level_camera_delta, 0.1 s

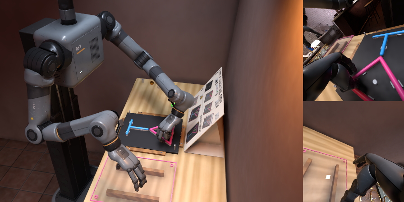R -70 836 677, 1 100 1, 80 0 -60, 96, tips 17 -13 122, 29 106 123, 6 107 125, -18 107 121. L 78 969 1018, -1 100 0, 74 1 67, 24, tips 17 -27 124, 25 -67 125, 6 -67 124, -13 -40 66. Base. Camera 1006, 1 59 81, 100 -1 0

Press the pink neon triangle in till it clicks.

R500500500t500500500i500500500m500500500r500500500 L500483502500492500513t500509500i501492500m500491500r500500500 B500500500
